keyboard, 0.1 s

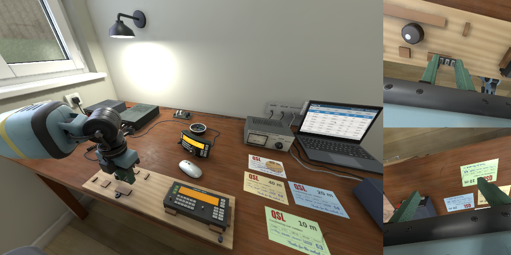R 381 244 55, 0 100 0, -95 0 31, 110. L -216 371 271, 0 100 0, 94 0 -35, 31. Base. Camera 438, 0 53 85, 100 0 0

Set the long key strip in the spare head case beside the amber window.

L> d15 s1 q9 x2
